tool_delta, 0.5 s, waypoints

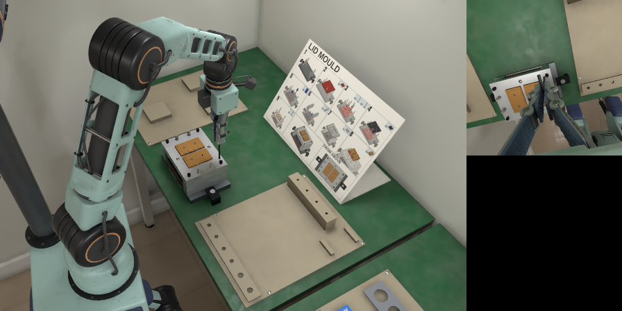R -28 877 890, -1 100 0, 49 1 -87, 4. Base. Camera 1059, 1 73 68, 100 -1 0

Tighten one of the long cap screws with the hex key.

R501507503499500491496 B500500500
